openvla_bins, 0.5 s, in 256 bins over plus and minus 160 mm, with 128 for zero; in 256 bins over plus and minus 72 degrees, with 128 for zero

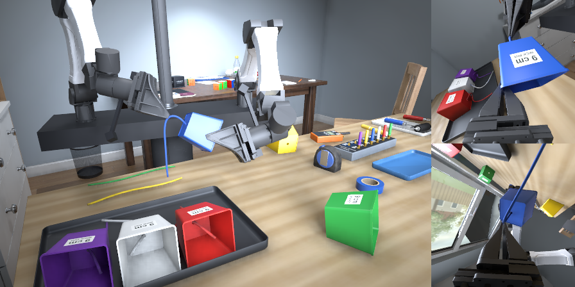R -131 -72 747, 96 23 -17, 16 6 99, 2. L -14 -19 737, -93 33 -18, -18 3 98, 1. Camera 364, -3 -94 -34

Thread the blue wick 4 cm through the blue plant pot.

135 146 131 142 123 120 0 128 128 128 128 128 128 0
